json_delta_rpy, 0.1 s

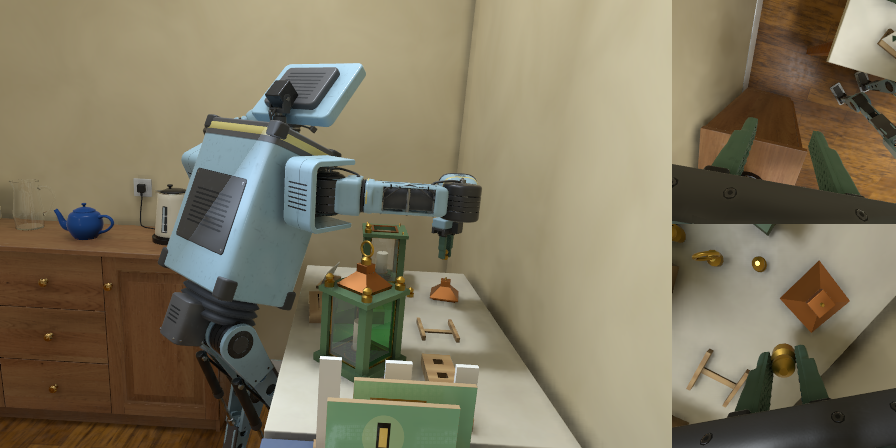R 525 -314 174, 0 0 -100, 100 3 0, 24. L 469 401 390, 0 0 -100, -70 -72 0, 55. Base. Camera -795 -1133 622, 69 69 -24, 71 -70 5

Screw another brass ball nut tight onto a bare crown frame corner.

{"right": {"position": {"x": 0.4, "y": 19.3, "z": 10.1}, "rotation": {"roll": 0.2, "pitch": 0.1, "yaw": 8.0}, "grip": 0.00}}
